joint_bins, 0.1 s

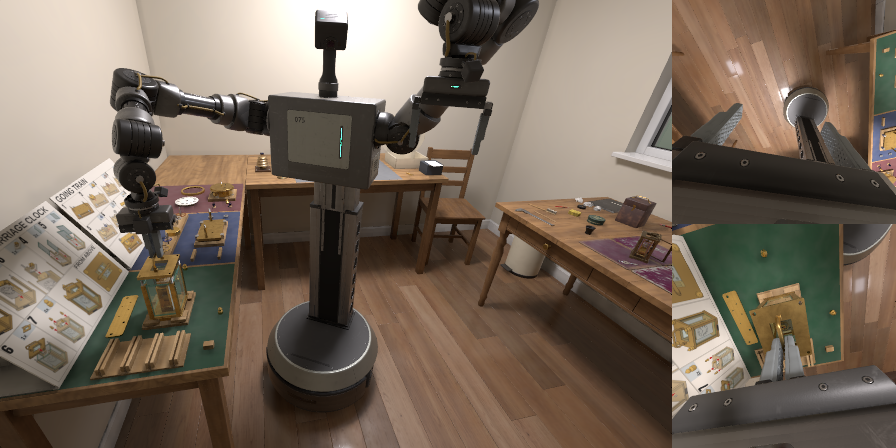R joints 107 29 -120 88 -69 16 118, 580 -268 195, -1 1 -100, -51 86 2, 5. L joints -16 147 34 103 -79 53 135, 425 375 513, 0 0 -100, 0 -100 0, 110. Torso joints 777. Base. Camera 1091 357 647, -85 -25 -46, -31 95 5

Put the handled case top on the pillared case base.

127 128 128 128 129 127 128 0 128 128 128 128 128 128 128 255 128 128 128 128
